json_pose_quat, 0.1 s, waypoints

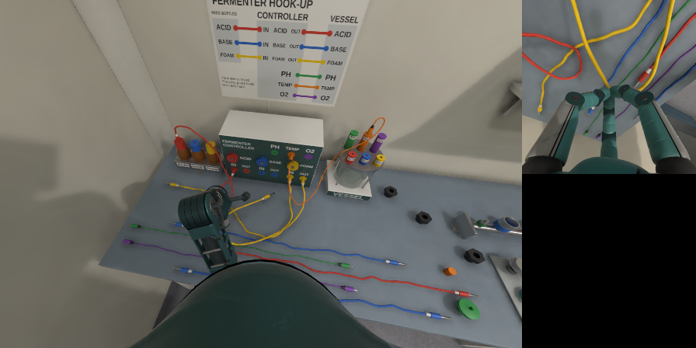R 385 140 96, 7 11 -99, -97 22 -4, 0, tips 0 -6 152, 9 5 153, -5 3 153. Base. Camera 105 -1 695, 61 -1 -79, -1 -100 0
{"arm": {"position": [0.385, 0.140, 0.096], "rotation": [0.062, -0.624, 0.779, 0.023], "gripper": 0.000, "thumb": [0.000, -0.006, 0.152], "index": [0.009, 0.005, 0.153], "middle": [-0.005, 0.003, 0.153]}, "base": [0.000, 0.000, 0.000]}

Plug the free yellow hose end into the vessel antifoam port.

{"arm": {"position": [0.411, 0.194, 0.059], "rotation": [0.038, -0.612, 0.790, -0.005], "gripper": 0.024, "thumb": [0.000, 0.015, 0.139], "index": [-0.018, -0.010, 0.132], "middle": [0.021, -0.012, 0.130]}}
